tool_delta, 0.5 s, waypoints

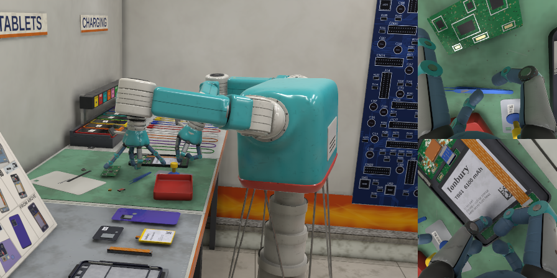R -80 483 1570, -37 93 1, 93 37 -4, 5, tips 0 1 123, 19 0 91, 0 19 91, -19 0 91. L -217 476 1438, -3 100 -4, -41 2 91, 22, tips 0 18 111, 92 0 112, 0 -17 111, -96 0 109. Base. Camera 1303, 1 25 97, 100 -4 0

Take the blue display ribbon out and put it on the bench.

R502506513498501500505t500495502i500500501m500501500r500500501 L436605496498496537499i502500498m500500500r500500500
